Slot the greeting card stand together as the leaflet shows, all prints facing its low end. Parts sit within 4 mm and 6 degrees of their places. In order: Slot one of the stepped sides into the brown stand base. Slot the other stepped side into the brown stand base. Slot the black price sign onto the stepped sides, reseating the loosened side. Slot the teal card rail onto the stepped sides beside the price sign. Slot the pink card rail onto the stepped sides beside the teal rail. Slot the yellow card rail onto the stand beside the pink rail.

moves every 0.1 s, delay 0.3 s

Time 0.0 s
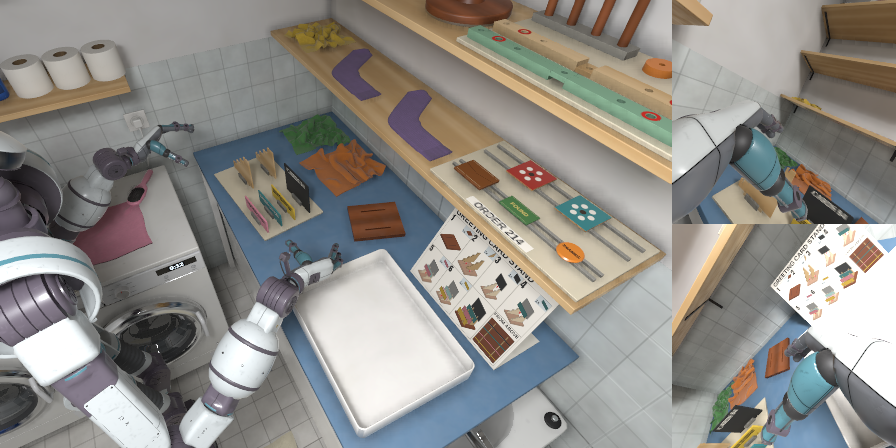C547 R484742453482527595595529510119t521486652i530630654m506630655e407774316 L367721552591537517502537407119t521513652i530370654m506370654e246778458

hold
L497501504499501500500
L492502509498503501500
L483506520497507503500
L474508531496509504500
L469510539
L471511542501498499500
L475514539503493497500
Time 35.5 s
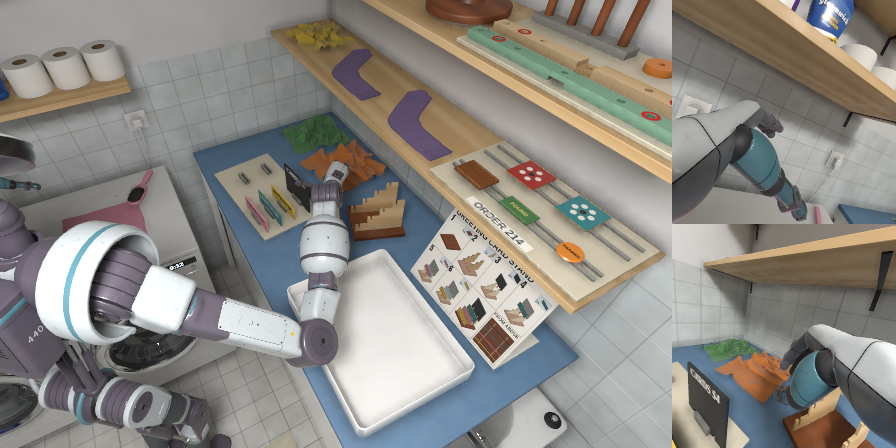C547 R494749540485581556553459574032t521540654i530593654m506593654e482752380 L231731525556538574564537433119t521514652i530370654m506370654e216760360

R453500530502517507500e439524548
R454504532502516507500e438518547
R460513529501514506500e443514538
R469520523501511505500e453511526
R481523515501508503500e468508513
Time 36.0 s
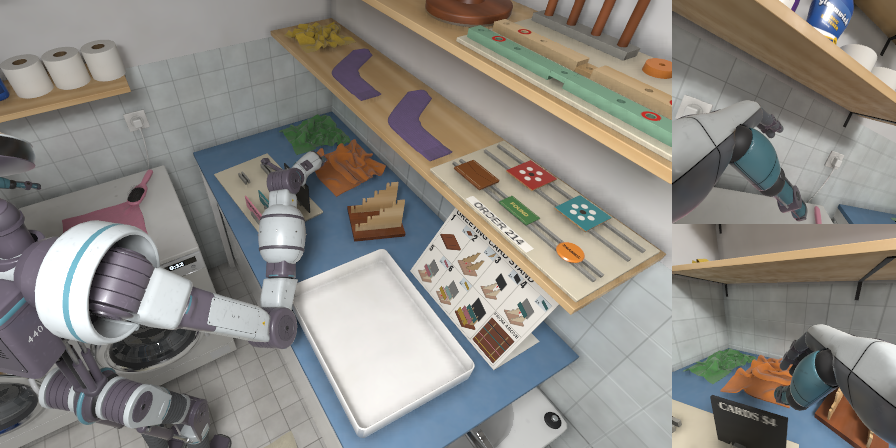C547 R469747555493577564580466549032t521540654i530593654m506593654e446772407 L231730525556538574564537433119t521514652i530370654m506370654e216760360

R491521506500504501500
R498512501
R500508500
hold
hold
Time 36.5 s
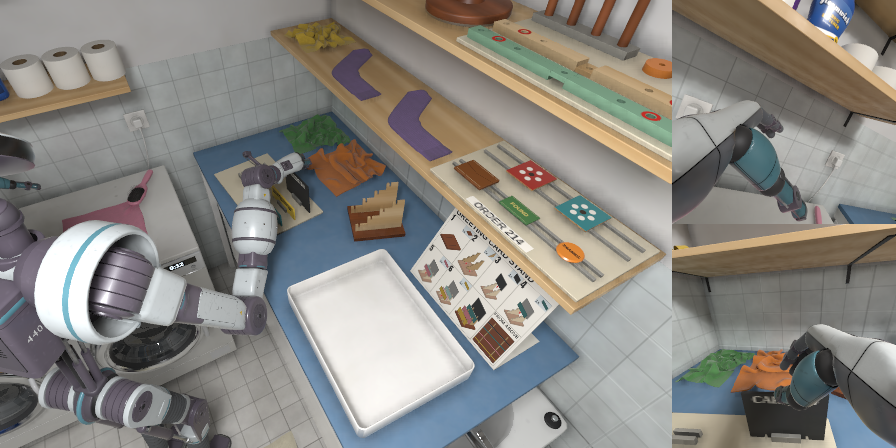C547 R458755563498575566588471536032t521540654i530593654m506593654e432775413 L231730526556537574564537433119t521514652i530370654m506370654e216760360

hold
hold
hold
R500507500
R500515500
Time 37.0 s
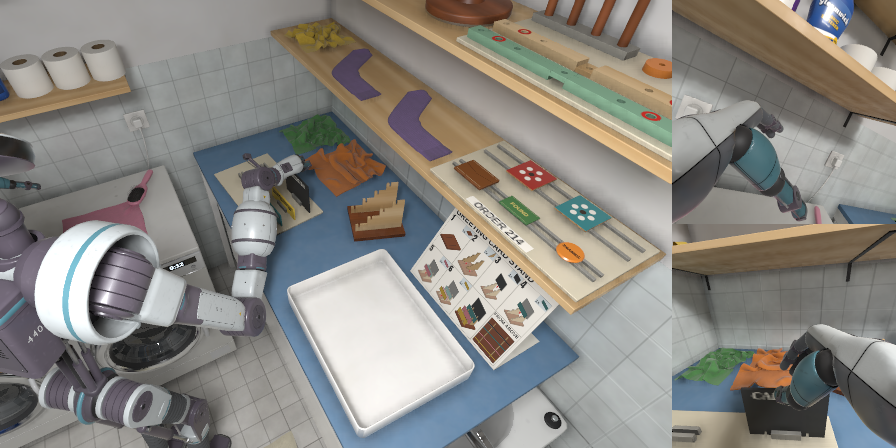C547 R458757563498575566588471537032t521540654i530593654m506593654e431776413 L231730525556537574564537433119t521514652i530370654m506370654e216760360

R500525500
R500528500
R500526500
R500517500e499502495
R500507500
hold
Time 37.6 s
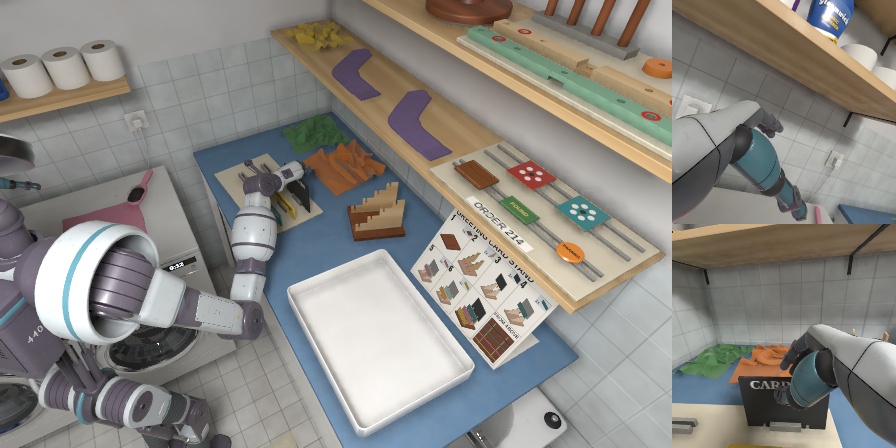C547 R458767563498576565588471537032t521540654i530593654m506593654e429778409 L231731525556538574564537433119t521514652i530370654m506370654e216760360

hold
hold
Rt501513498i500494500m500493500
Rt503519494i500495501
Rt503519494i500495501m500494500
Rt504518493i500494500
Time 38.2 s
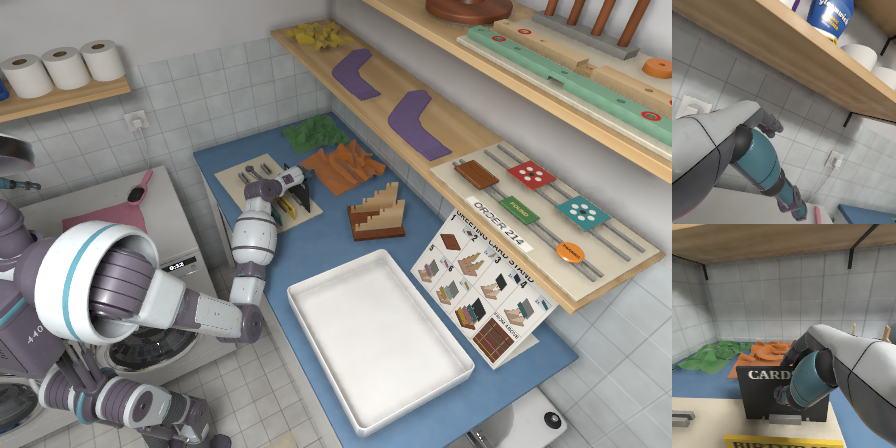C547 R458770563498575566588471537032t521540653i530592654m506593654e429778408 L231730525556537574564537433119t521514652i530370654m506370654e216760360

Ri500493499
hold
R500500500t502510495i500492499m500498500
Rt502514493
Rt503516491m500497500
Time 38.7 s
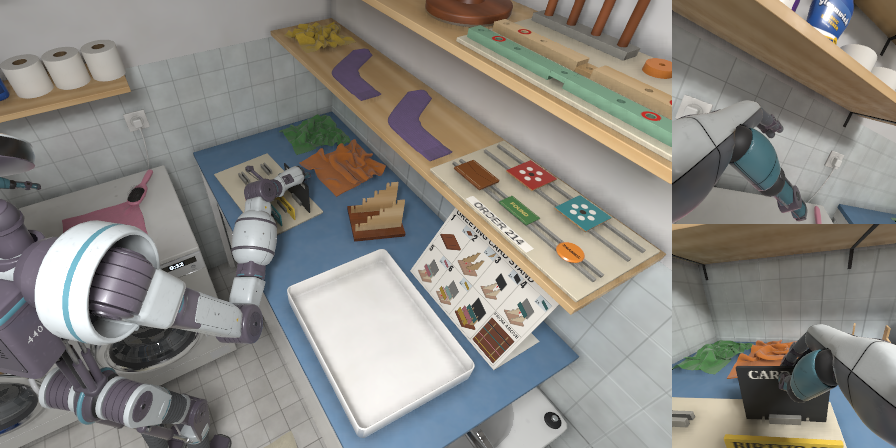C547 R458770563498575566588471537001t525564647i530585655m506586655e429778408 L231730525556538574564537433119t521514652i530370654m506370654e216760360

Rt503517490i500490498m500496499
Rt502517490
Rm500494497
R500499500
R500492500
R500484500t499501499m500498500
R500478500m500497500
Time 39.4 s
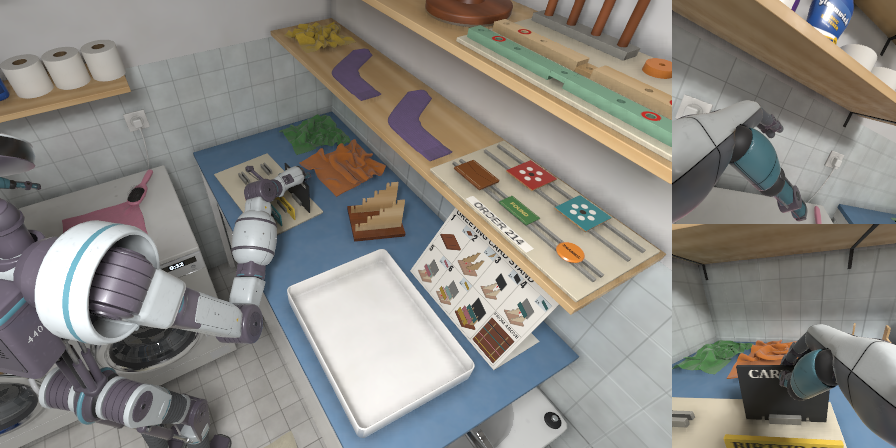C547 R458770563498575566588471537000t525568645i530586656m506587655e429778408 L231730525556537574564537433119t521514652i530370654m506370654e216760360

R500478499m501496500
R500483500t499505498m501495499
R500491500t500508497m501495498
Rt500511496i500490498
R500499500
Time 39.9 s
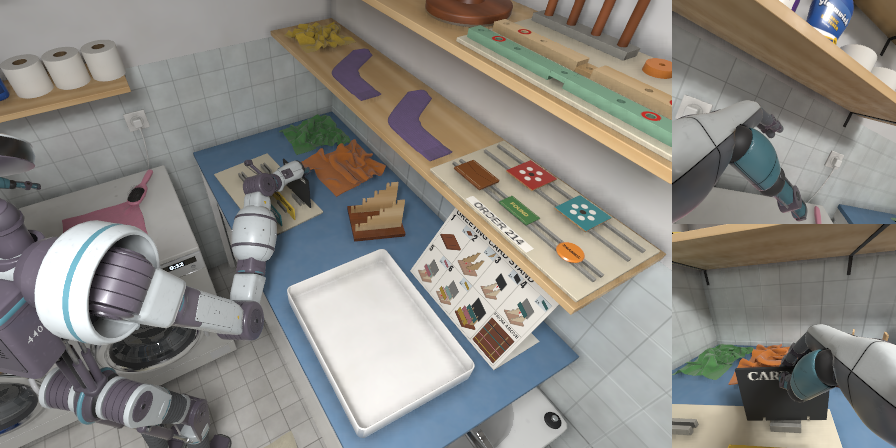C547 R458761563498575566588471537000t525564646i530584656m506586655e430776411 L231730525556537574564537433119t521514652i530370654m506370654e216760360

hold
hold
R501493499
R505484498500501500500e507495505
R520476495499503501500e514492507
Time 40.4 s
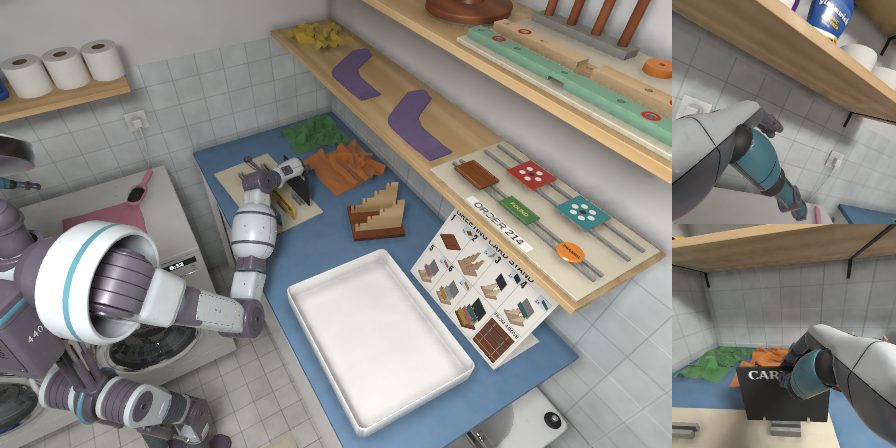C547 R458760563498575566588471537000t525566647i530585656m507586655e430776412 L231730525556537574564537433119t521514652i530370654m506370654e216760360

R535475492498505501500e519490507
R546479489498506501500
R551482487499507501500
R552485487499508501500
R551486487499508501500e520489503
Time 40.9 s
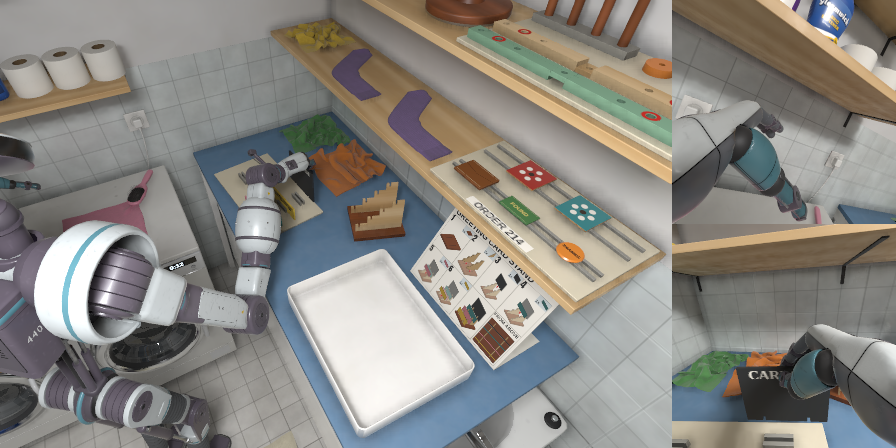C547 R468751561500577564590472533000t525566647i530585656m507586655e437772415 L231731525556537574564537433119t521514652i530370654m506370654e216760360

R551486487499509501500e520489502
R552485486500510500500e518489503
R551485486500510499500e515490503
R550485486501510499500e515490503
R550483486501510498500e515489504
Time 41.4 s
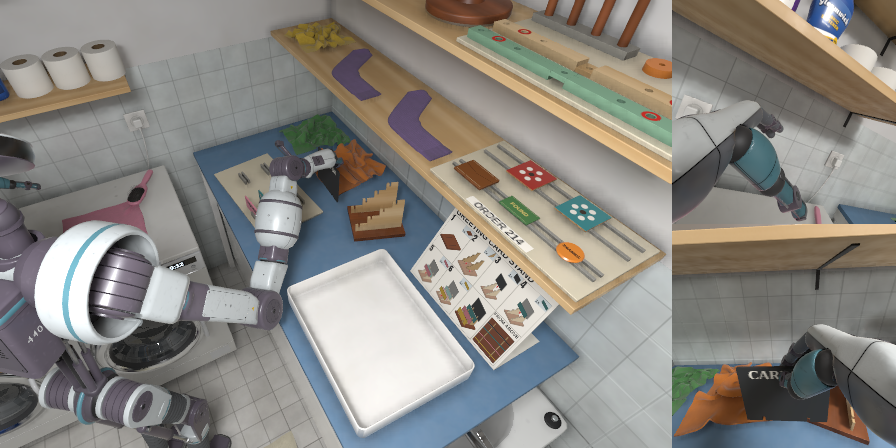C547 R495743554507578563595475520000t525566647i530585656m507586655e446767416 L231730525556537574564537433119t521514652i530370654m506370654e216760360

R550482485502511498500e515489504
R549482485502510498500e515488504
R548481485502510497500e516488503
R548480484501508497500
R548481483501506498500
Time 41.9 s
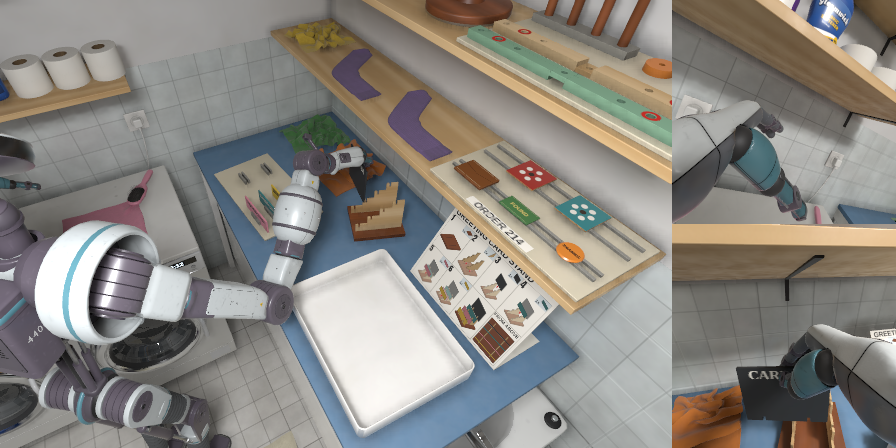C547 R522735547520576562596473502000t525566647i530585656m507586655e455761418 L231731525556537574564537433119t521514652i530370654m506370654e216760360

R542485484
R534493486
R519503492
R507509497e503501494
R499509501
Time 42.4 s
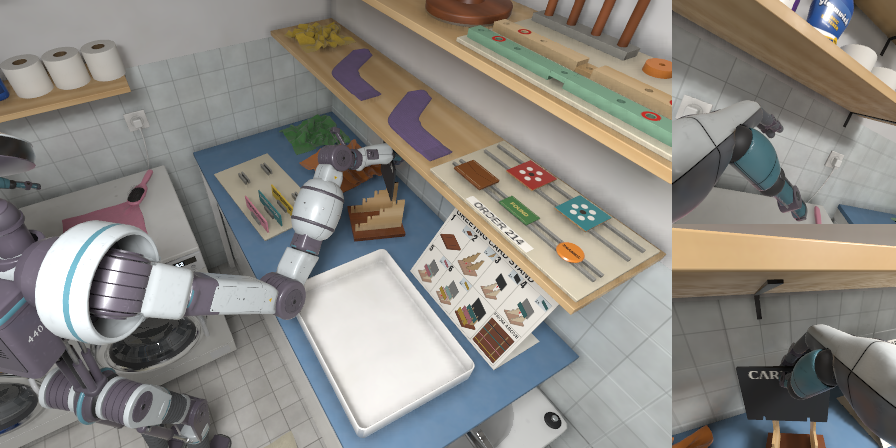C547 R546727539528574561595471492000t525566647i530585656m507586655e463755418 L231730525556537574564537433119t521514652i530370654m506370654e216760360

R499505501500501499500
R499501500
hold
hold
hold
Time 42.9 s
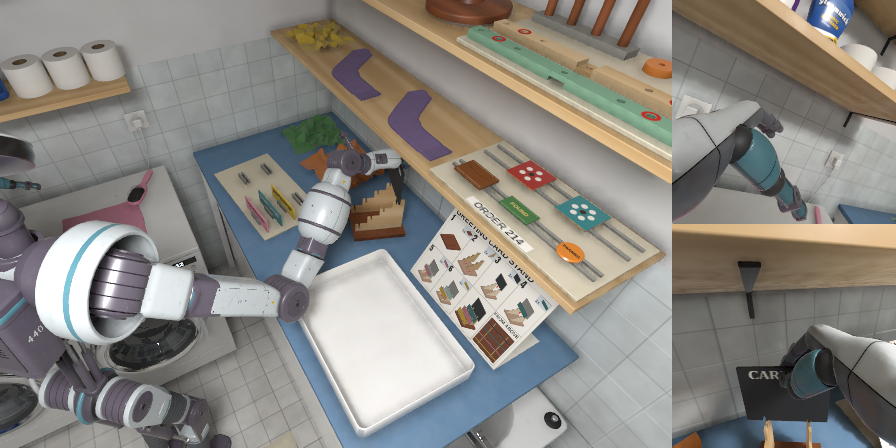C547 R550729538529574561595470491000t525566647i530585656m507586655e464756417 L231730526556537574564537433119t521514652i530370654m506370654e216760360

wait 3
R500500499500499500500
R500502498501499500500
R500504497501499500500
R499506498
R499506499
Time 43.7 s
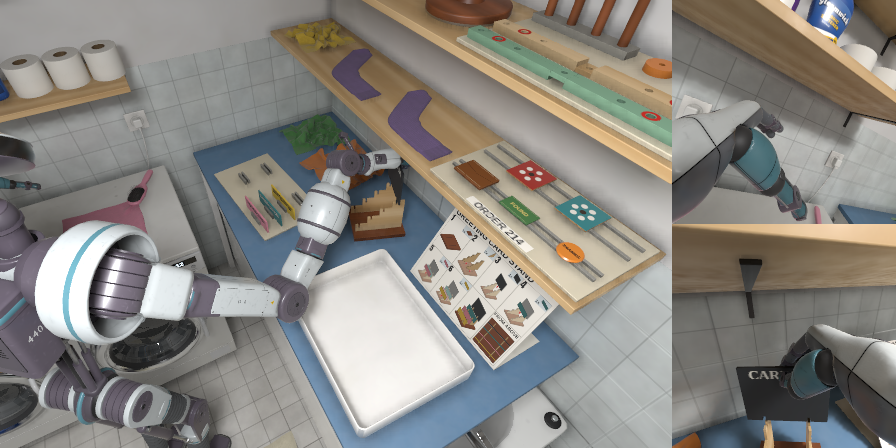C547 R549730538529574561595470492000t525566647i530585656m507586655e464756416 L231731526556537574564537433119t521514652i530370654m506370654e216760360

R499506500
R500505500
R500505500
R500505500
R500506500
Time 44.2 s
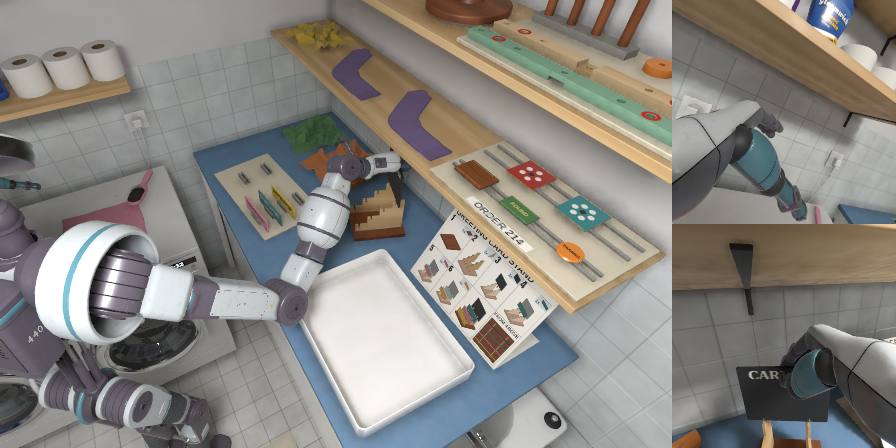C547 R549733537528573562595470492000t525566647i530585656m507586655e463758414 L231731525556538574564537433119t521514652i530370654m506370654e216760360

R500505500
R500506500
R500505500
R500506500
R500507500
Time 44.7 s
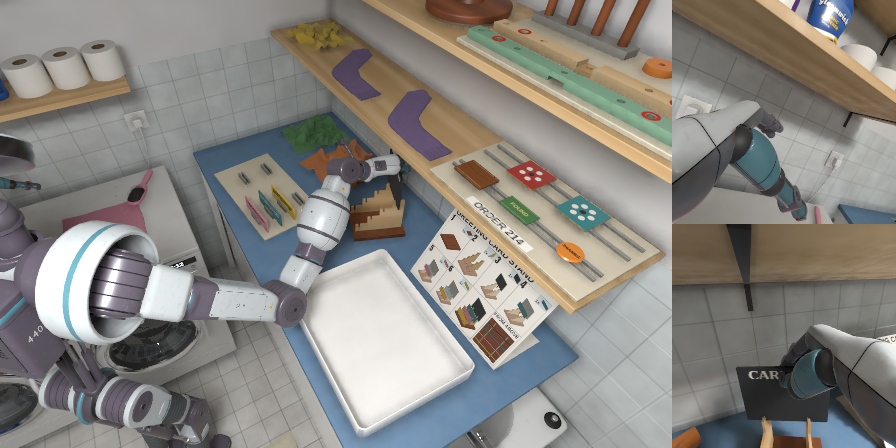C547 R549736537528574562595470492000t525566647i530585656m507586655e462759414 L231730525556538574564537433119t521514652i530370654m506370654e216760360

R500509500
R501511500
R501500500t498503496m498499499
Rm497498499
Rt497503496m497497499
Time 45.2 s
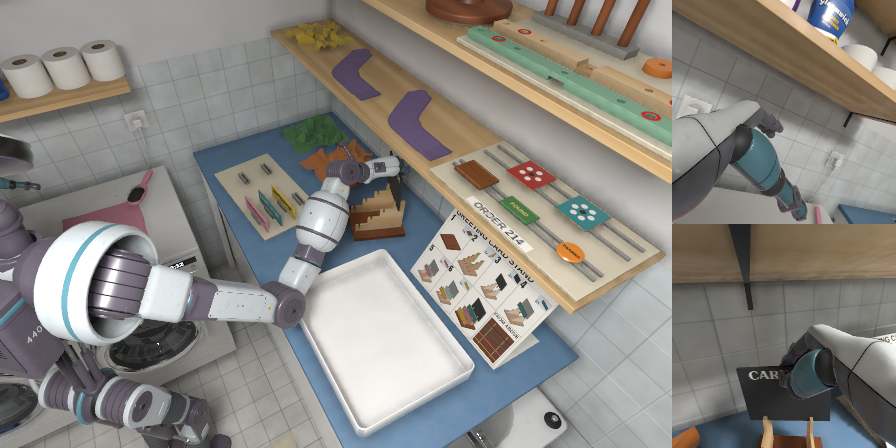C547 R549737537529573562595469492000t526567647i531586656m507586655e461759413 L231731525556537574564537433119t521514652i530370654m506370654e216760360

Rt499508494
Rt500512493m501497500
R500499500t500513494m503497500
R500496500
R500491500
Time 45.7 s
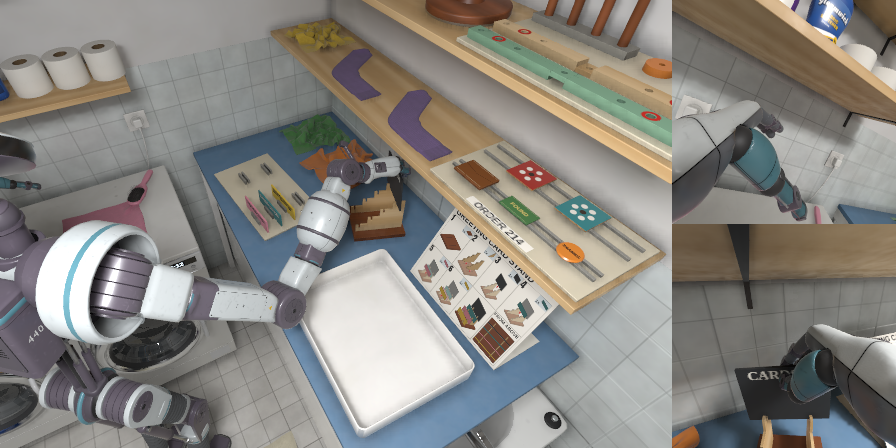C547 R549737537528573562595470492000t524564645i530583656m503585654e462759414 L231730526556538574564537433119t521514652i530370654m506370654e216760360

R500487500
R500487500t500507498m500499499
R500491499t501508498m499499498
R500496499
Rt502509497m499497498
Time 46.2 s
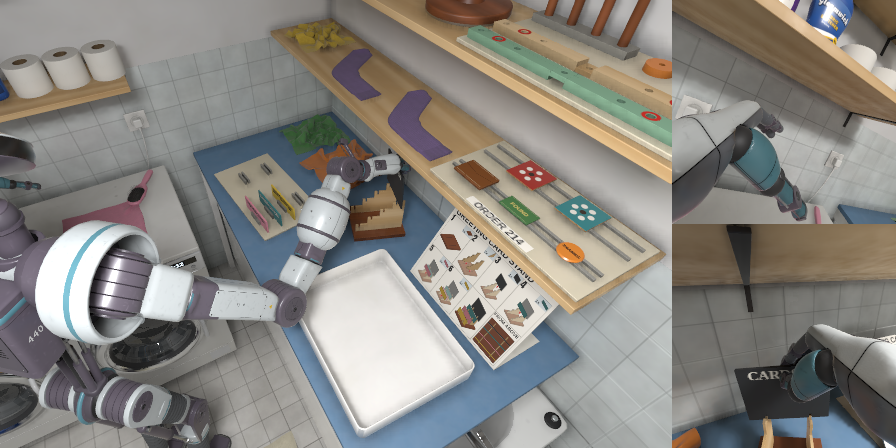C547 R549733537528573562595470492000t523565646i530583656m506586655e462758415 L231730526556537574564537433119t521514652i530370654m506370654e216760360

R500499500t502511496m500494498
Rt503512494m501492498
hold
hold
hold
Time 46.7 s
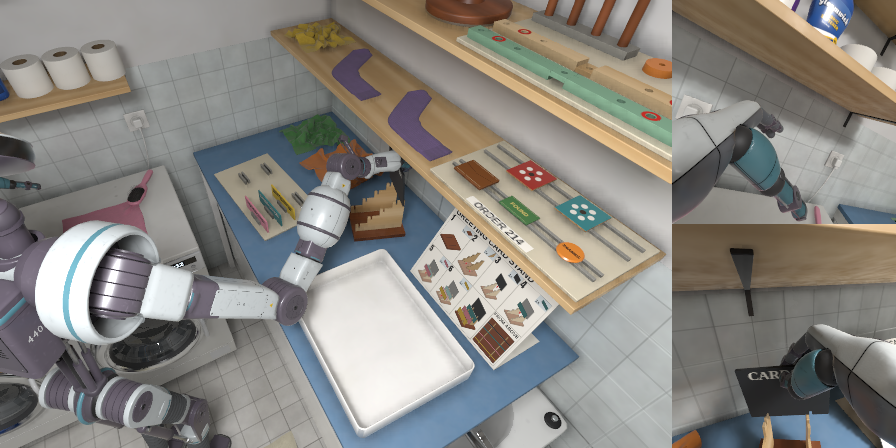C547 R549731537528573562595470492000t524566647i530585656m505587654e463757415 L231730525556538574564537433119t521514652i530370654m506370654e216760360

hold
R500501500
hold
R500501500
hold
hold
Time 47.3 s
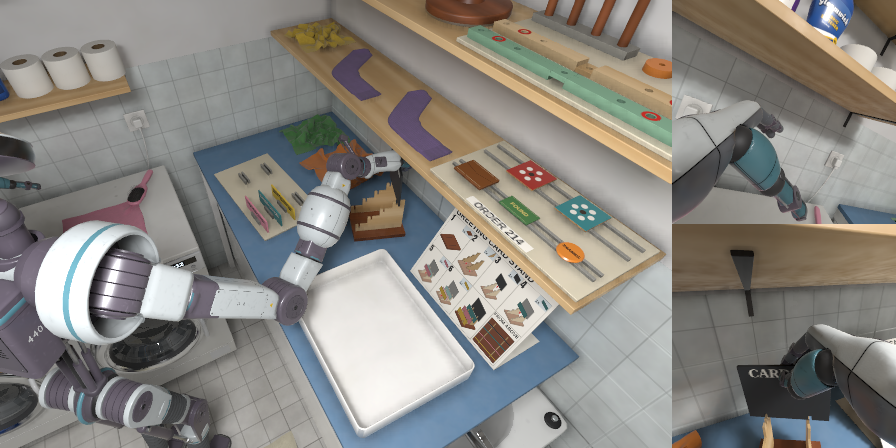C547 R549732537528573562595470492000t525566647i530585656m506586654e463757415 L231730525556537574564537433119t521514652i530370654m506370654e216760360

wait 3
R500500499501498501500
R500501499502495502500
R501501498502495502500
hold
R499501500501499501500
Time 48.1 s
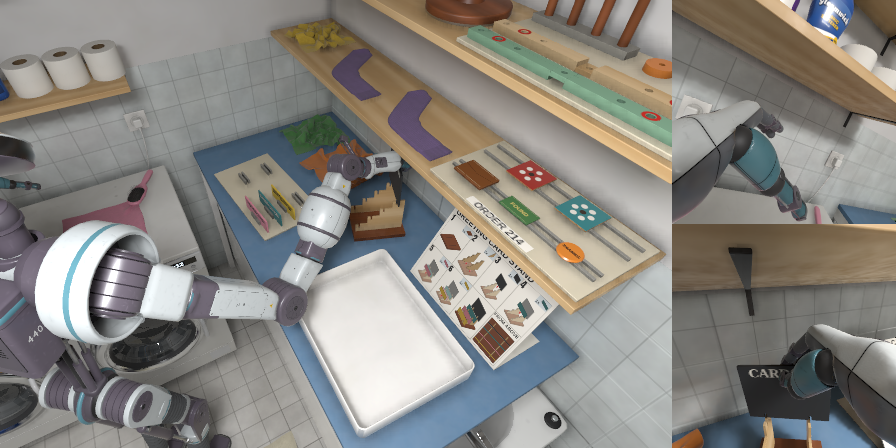C547 R549732537525573563596472495000t525566647i530585656m506586654e463758414 L231731526556537574564537433119t521514652i530370654m506370654e216760360

R499502501
R499503500
R500503500
R500505500
R500506500
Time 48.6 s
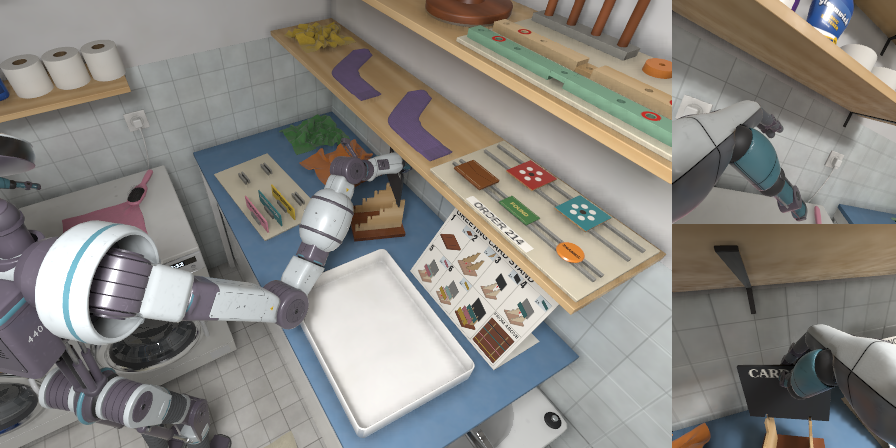C547 R549733537522573565596473497000t525566647i530585656m506586654e463758413 L231731526556538574564537433119t521514652i530370654m506370654e216760360

R500506499
R500505499
R500505500
R500506500
R500506500
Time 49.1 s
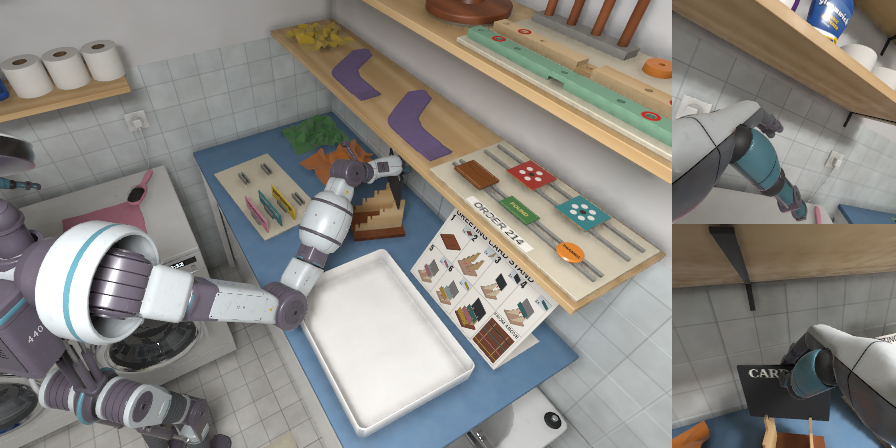C547 R549736537522573565596473497000t525566647i530585656m506586654e463759412 L231730526556538574564537433119t521514652i530370654m506370654e216760360

R500506500
R500509500
R500511500m500499500e501501496
R501499501e501499501
Rt499509495m500497500
